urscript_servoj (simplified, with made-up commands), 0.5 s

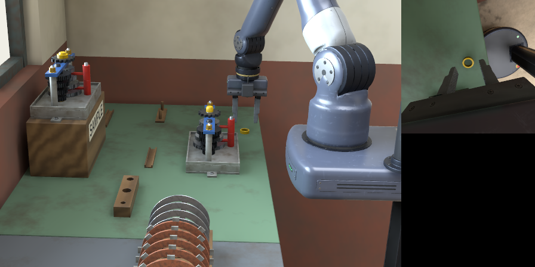R joints 57 42 107 0 31 33, 260 -311 45, 0 0 -100, -100 1 0, 47. Torso joints 575. Camera 368 1437 669, 1 -93 -36, -100 -2 2
servoj([1.0002, 0.7284, 1.8678, 0.0020, 0.5426, 0.5758])
rq_move(145)
set_torso([0.575])

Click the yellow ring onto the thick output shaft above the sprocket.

servoj([0.9980, 0.7336, 1.8740, 0.0014, 0.5270, 0.5815])
